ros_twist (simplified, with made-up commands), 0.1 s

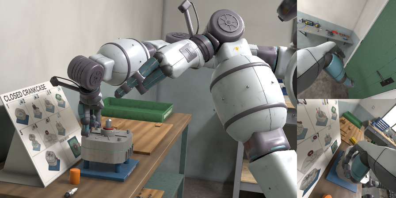R 778 131 983, 0 1 -100, 1 -100 -1, 0, tips 23 45 132, 31 68 135, 9 54 83. L 531 589 1231, 79 5 -61, 9 -100 4, 68, tips 21 2 153, 21 -118 155, 9 -54 93. Base. Camera 272 1553 1380, 21 -96 -17, -97 -23 7

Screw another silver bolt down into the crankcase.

right_twist: {linear: {x: 0.001, y: 0.005, z: 0.003}, angular: {x: 0.02, y: -0.01, z: -0.35}}
right_gripper: {position: 0.001}
right_thumb: {thumb_x: -0.014, thumb_y: -0.056, thumb_z: 0.029}
right_index: {index_x: 0.007, index_y: 0.066, index_z: 0.040}
right_middle: {middle_x: 0.000, middle_y: 0.000, middle_z: 0.024}
left_twist: {linear: {x: 0.000, y: 0.000, z: 0.000}, angular: {x: 0.00, y: 0.00, z: 0.00}}
left_gripper: {position: 0.068}
left_thumb: {thumb_x: 0.000, thumb_y: 0.000, thumb_z: 0.000}
left_index: {index_x: 0.000, index_y: 0.000, index_z: 0.000}
left_middle: {middle_x: 0.000, middle_y: 0.000, middle_z: 0.000}
cmd_vel: {linear: {x: 0.000, y: 0.000}, angular: {z: 0.00}}
